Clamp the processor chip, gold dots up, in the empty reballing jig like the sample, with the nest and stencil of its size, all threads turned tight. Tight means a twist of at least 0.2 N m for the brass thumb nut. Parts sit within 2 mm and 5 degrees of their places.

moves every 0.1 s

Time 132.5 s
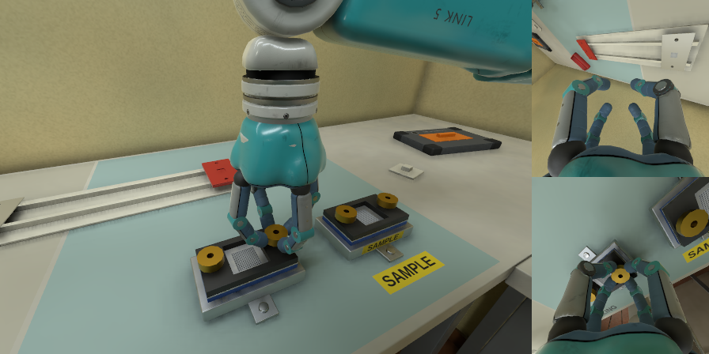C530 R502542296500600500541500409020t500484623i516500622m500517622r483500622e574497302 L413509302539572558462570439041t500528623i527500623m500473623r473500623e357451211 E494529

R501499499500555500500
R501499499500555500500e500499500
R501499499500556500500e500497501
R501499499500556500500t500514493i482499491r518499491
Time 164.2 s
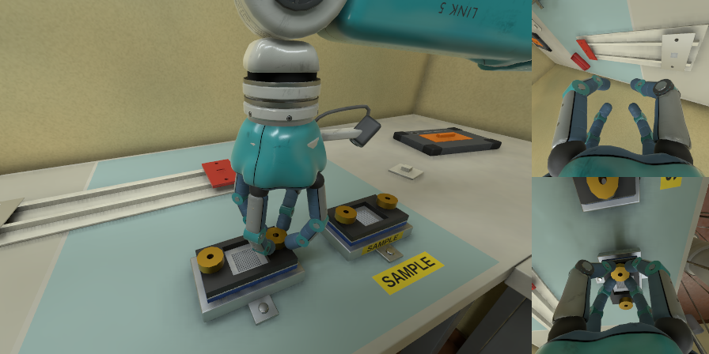C530 R502543296499600500455499411023t500482622i518500622m500518623r482500623e575494303 L413509302539572558462570439041t500528623i527500623m500473623r473500623e357451211 E494529

Rt500497500i502500500m500503500r497500500
R501490500t500497500i503500500m500503500r497500500
R502480501t500493500i508500500m500508500r493500500
R505473502501501504500r493500500
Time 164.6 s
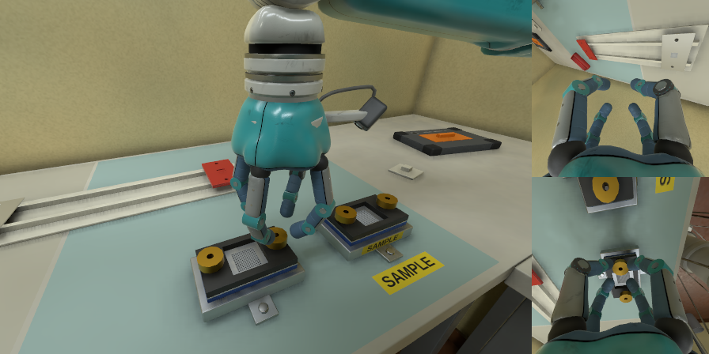C530 R502537297499600500454499411034t500476623i523500622m500523623r477500623e575491303 L413509302539572558462570439041t500528623i527500623m500473623r473500623e357451211 E494529

R508470503501503509500t500495500m500506500
R511471505501505513500i503500501
R513474505501505516500r498500501
R514477506501504517500
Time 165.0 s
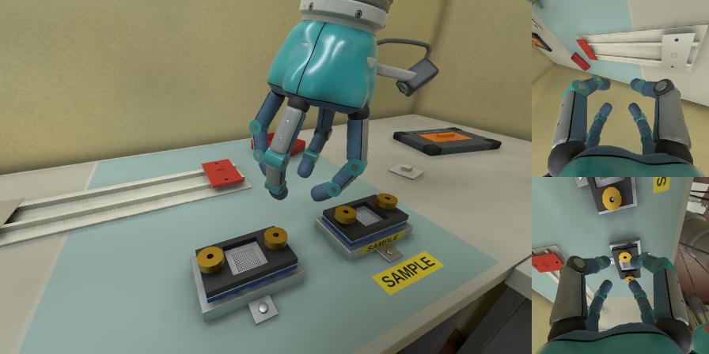C530 R506527299481598502450492414041t500473623i527500623m500527623r473500623e587489302 L413509302539572558462570439041t500528623i527500623m500473623r473500623e357451211 E494529

R515479507501504517500i501500500
R516481508501504518500
R517482508500504518500
R517482508500504517500
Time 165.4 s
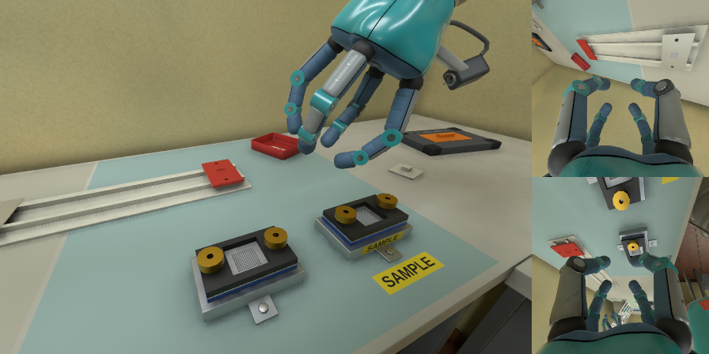C530 R513517303453588504449476418041t500473623i528500623m500527623r472500624e605491295 L413509302539572558462570439041t500528623i527500623m500473623r473500623e357451211 E494529

R517482509500504517500
R518482509500504518500
R518483509499503518500
R517484508499503516500
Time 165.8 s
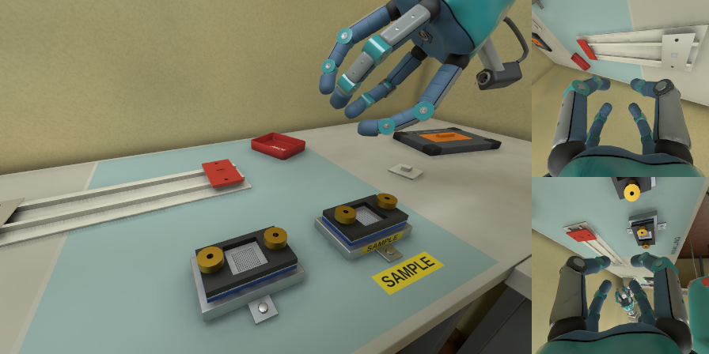C530 R520510308432573506452462421041t500473623i528500623m500527623r472500624e620495284 L413509302539572558462570439041t500528623i527500623m500473623r473500623e357451211 E494529

R515486507500503514500
R509490504500502510500
R504495501
hold
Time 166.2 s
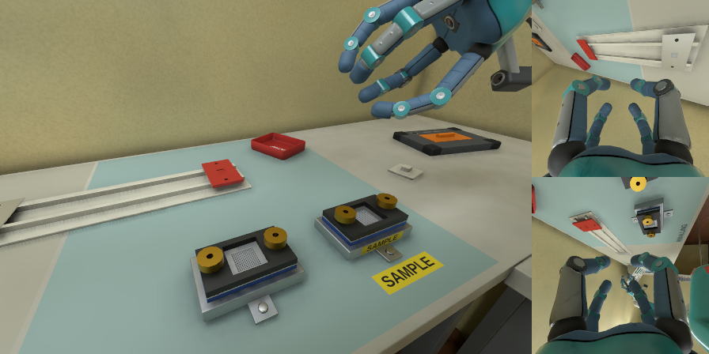C530 R523506309424564507455456422041t500473623i528500623m500527623r472500624e626497278 L413509302539572558462570439041t500528623i527500623m500473623r473500623e357451211 E494529

hold
hold
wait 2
R499500499
hold
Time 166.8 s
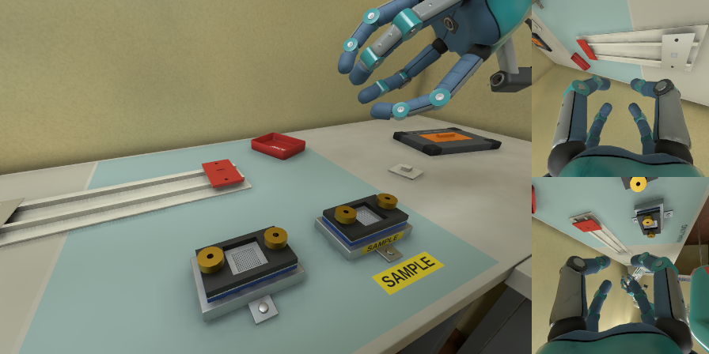C530 R523507309424564507455456422041t500473623i528500623m500527623r472500624e626497278 L413509302539572558462570439041t500528623i527500623m500473623r473500623e357451211 E494529

hold
hold
hold
hold
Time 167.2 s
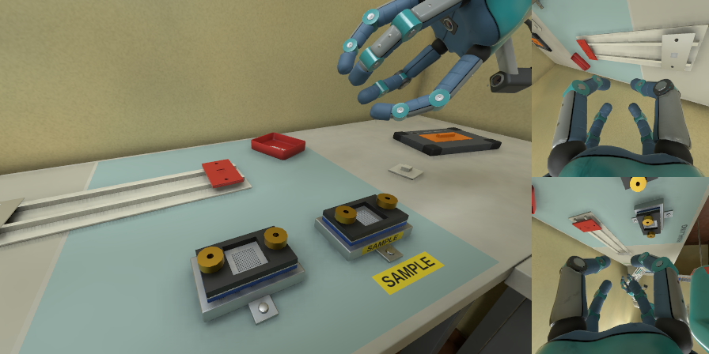C530 R523507309424564507455456422041t500473623i528500623m500527623r472500624e626497278 L413509302539572558462570439041t500528623i527500623m500473623r473500623e357451211 E494529

hold
hold
hold
hold
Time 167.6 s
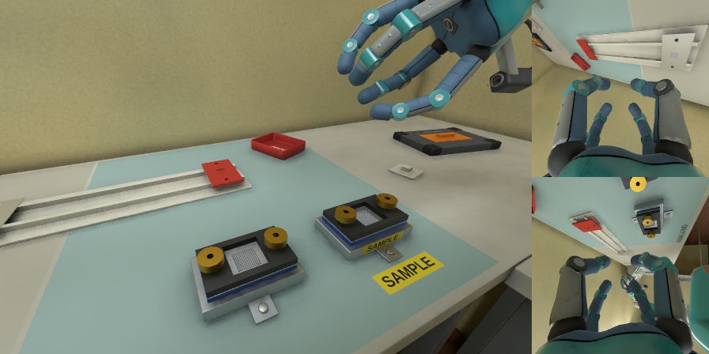C530 R523507309424564507455456422041t500473623i528500623m500527623r472500624e626497278 L413509302539572558462570439041t500528623i527500623m500473623r473500623e357451211 E494529

done
